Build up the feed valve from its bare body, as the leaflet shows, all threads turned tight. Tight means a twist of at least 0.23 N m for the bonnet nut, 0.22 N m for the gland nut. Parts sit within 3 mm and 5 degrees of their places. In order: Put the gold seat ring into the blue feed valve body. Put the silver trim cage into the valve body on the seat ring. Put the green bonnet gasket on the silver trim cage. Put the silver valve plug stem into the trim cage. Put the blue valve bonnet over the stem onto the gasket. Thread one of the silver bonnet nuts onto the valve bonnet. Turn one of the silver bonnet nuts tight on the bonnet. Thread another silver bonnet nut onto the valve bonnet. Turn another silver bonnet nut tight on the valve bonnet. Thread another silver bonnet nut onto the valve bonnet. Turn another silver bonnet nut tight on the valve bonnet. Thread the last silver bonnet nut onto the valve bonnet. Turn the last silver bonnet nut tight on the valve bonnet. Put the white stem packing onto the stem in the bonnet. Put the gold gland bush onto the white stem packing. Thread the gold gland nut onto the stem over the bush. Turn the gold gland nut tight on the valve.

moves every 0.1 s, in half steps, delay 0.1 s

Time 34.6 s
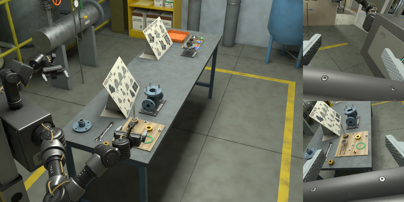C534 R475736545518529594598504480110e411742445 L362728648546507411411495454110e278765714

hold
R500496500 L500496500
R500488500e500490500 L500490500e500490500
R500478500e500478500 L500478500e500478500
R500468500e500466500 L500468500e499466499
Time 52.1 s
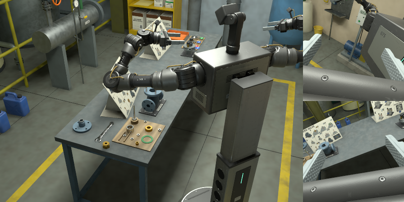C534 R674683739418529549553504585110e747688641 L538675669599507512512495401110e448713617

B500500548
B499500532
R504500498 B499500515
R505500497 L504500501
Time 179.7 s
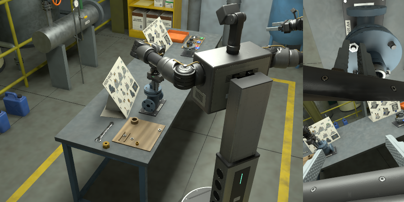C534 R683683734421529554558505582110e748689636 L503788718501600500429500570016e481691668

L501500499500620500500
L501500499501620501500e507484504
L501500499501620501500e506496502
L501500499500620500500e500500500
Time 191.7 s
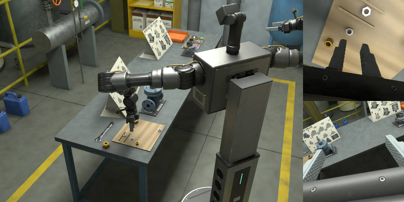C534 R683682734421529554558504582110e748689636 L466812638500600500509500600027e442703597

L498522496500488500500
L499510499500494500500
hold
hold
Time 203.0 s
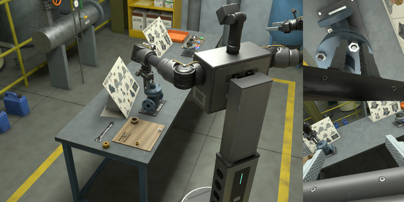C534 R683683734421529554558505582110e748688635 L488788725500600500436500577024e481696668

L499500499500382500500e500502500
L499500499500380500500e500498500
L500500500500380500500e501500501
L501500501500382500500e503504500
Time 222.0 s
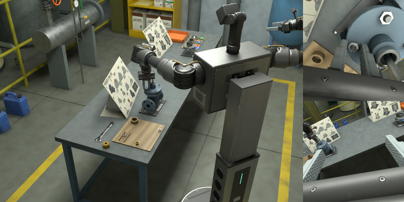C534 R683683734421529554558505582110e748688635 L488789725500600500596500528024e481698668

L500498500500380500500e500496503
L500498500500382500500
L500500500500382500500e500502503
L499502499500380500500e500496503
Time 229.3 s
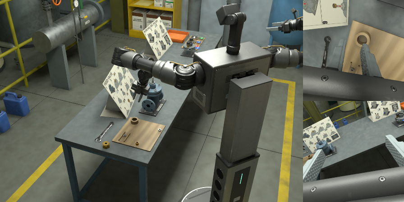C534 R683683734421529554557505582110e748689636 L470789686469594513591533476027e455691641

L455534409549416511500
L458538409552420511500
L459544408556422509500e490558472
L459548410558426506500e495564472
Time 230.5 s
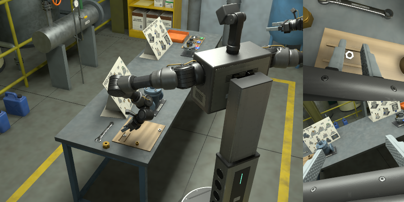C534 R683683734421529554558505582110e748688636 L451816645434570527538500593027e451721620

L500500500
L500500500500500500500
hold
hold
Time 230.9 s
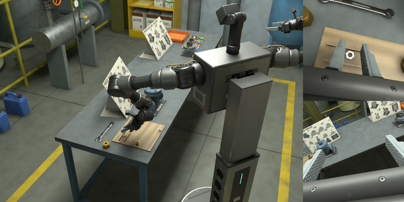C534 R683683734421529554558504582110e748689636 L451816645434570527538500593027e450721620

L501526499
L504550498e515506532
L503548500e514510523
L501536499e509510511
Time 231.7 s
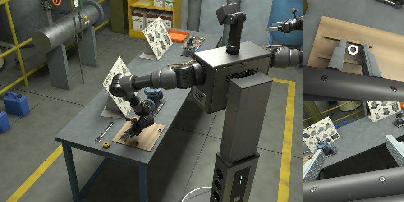C534 R683682734421529554558504582110e748688636 L452826644433570527537500593027e453724624

L500500500500500500473
L500500500
hold
hold
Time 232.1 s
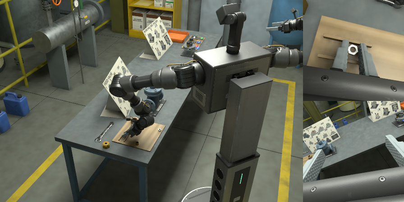C534 R683683734421529554558505582110e748688636 L452826645433570527537500593018e453724625

hold
hold
L500480500
L503462500
L511464494
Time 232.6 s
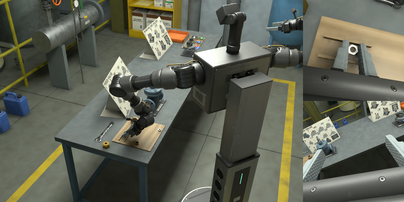C534 R683683734421529554558505582110e748688636 L452825645434570527538500593018e453723623

L519476490e495538439
L525484490501500499500e504556420
L526490488501500501500e508568398
L537508476e518566401
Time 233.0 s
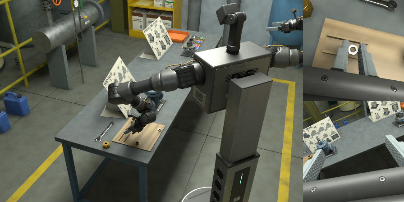C534 R683682734421529554558504582110e748688635 L456819643434571527537500593018e451729609

L544522472e522552445
L536530481
L518530495
L504526501
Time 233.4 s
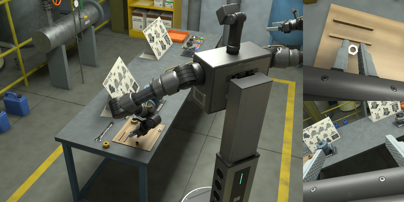C534 R683682733421529554558504582110e748688636 L463822638433569527537500593018e455740597

L499516501
L499508499
hold
L500500497
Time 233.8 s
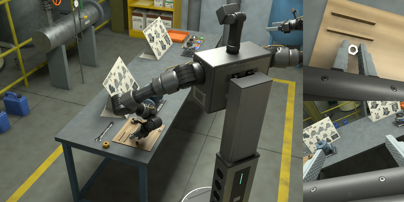C534 R683683734421529554558505582110e748688636 L463826639433570527537500593018e456740604

hold
L500500500500500500510
hold
hold
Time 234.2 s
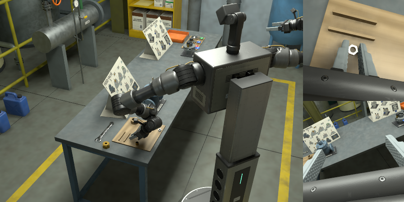C534 R683683734421529554558505582110e748688636 L463826639433570527537500593018e456740604

hold
hold
hold
L501484501500500497500
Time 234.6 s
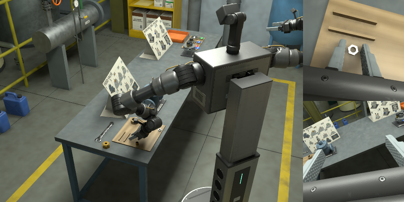C534 R683683734421529554558504582110e748688636 L463826638433569527537500593028e456740604

L501470501498498493500
L500470497498494485500
L501478496498492475500
L503482500497490468500
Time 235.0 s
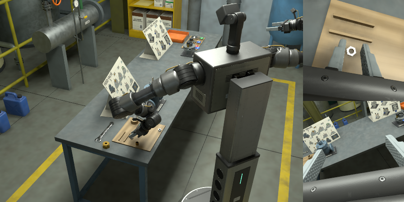C534 R683683734421529554557505582110e748688636 L463822638437573525535499594028e454739594

L504486501495488466500
L504488501494488465500
L504488498494488465500
L504488498494486465500
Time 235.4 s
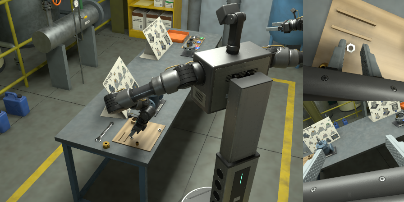C534 R683683734421529554558505582110e748688636 L464819638454587518527494596028e449729591

L504488498492486466500
L500488500491486468500
L499488501491486468500
L499494501491486468500
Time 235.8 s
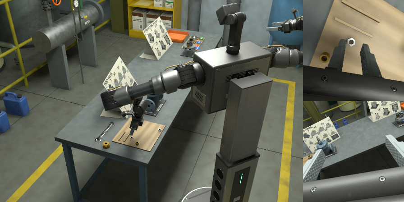C534 R683682734421529554558504582110e748688636 L465816638475596510516494599028e446722588

L497502500491488471500
L499506499491490476500
L500506500493492483500
L503508500495496490500
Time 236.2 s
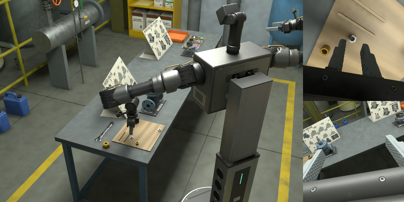C534 R683683734421529554558504582110e748688636 L464816638495600502506498600028e445719587

L503506500497498495500
hold
hold
L499526499
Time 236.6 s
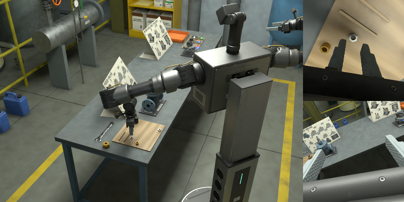C534 R683683734421529554558505582110e748688636 L465817638500600500503500600028e445719588

L499550499
L499552499
L500538500
L500520500
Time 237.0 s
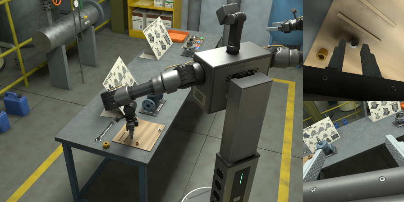C534 R683683734421529554558504582110e748688636 L465825638500600499504501600028e446723589

hold
hold
hold
L500500500500498500472
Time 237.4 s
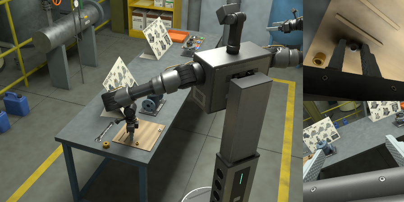C534 R683683734421529554558504582110e748688636 L465827638500600500503500600028e447725590

hold
hold
hold
hold
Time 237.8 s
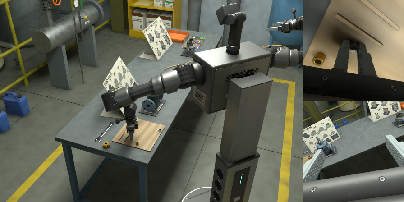C534 R683683734421529554558504582110e748688636 L465827638500600500503500600016e447725590

hold
L504472504500496500500e493482499
L513442509500490500500e489470501
L531424525500478500500e490472518
L551420539500468500500e495482541
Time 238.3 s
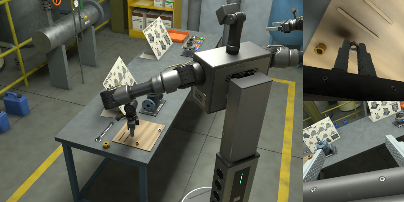C534 R683682734421529554558504582110e748688636 L467820639500600500497500600016e446722590

L560426553500462500500e499480571
L557436559499462499500e500468588
L555446559499462499500e502458595
L552448559499460499500e507452597
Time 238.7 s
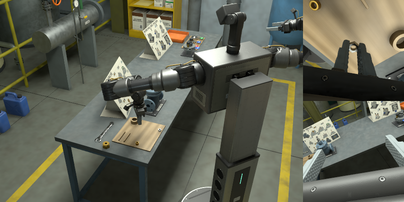C534 R683683734421529554558504582110e748688636 L478805650500600501471499596016e445716602

L550452558499460499500e513448597
L546456560500460500500e520450592
L545458561500460500500e525448589
L542462561500460500500e528446583
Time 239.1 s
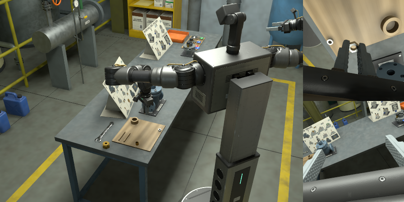C534 R683683734421529554558504582110e748689636 L489795663500600501445499583016e447706621

L538464563499462499500e532442579
L537464564499462499500e534452570
L534466565500462500500e537452567
L532468566500460500500e541456563
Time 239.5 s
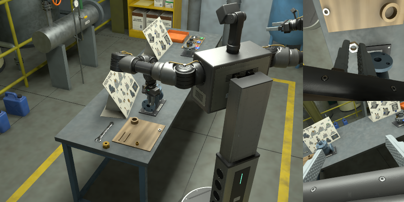C534 R683682734421529554558505582110e748688635 L497787676500600500423500564016e454695638

L530468566500460500500
L531468570500462500500
L529472573500462500500e543478551
L524474575501462501500e550466552
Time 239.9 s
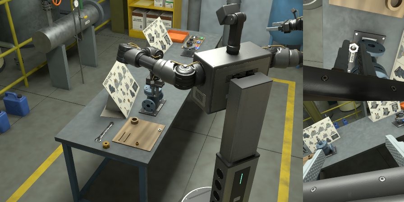C534 R683683734421529554558505582110e748689636 L503781691500600499408500540016e462688651

L525474581501460501500e551470551
L523476582501462501500e555484549
L520478589501462499500e557492548
L516482594501462499500e567488551
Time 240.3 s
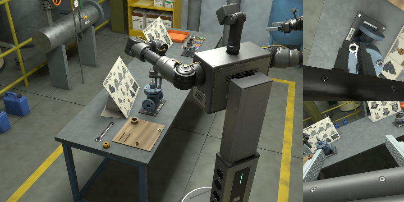C534 R683683734421529554558504582110e748689636 L508776708500600500401500513016e473683662

L512492601501462501500e581492556
L508504600501466501500e586510554
L503516578501474501500
L499524552501482501500
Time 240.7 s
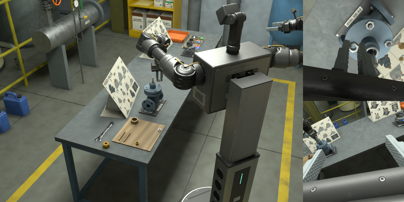C534 R683683734421529554558505582110e748689636 L510774729500600500401500486016e490682673

L499526526501488501500
L498522509
L497512500
L497504500500500500500
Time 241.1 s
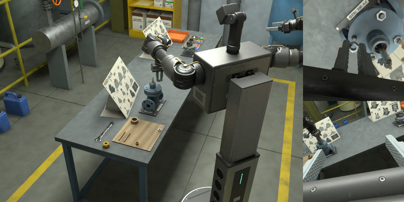C534 R683683734421529554558504582110e748688636 L510779734500600500402500479016e498688677

hold
hold
L500518497
L498534496500498500500
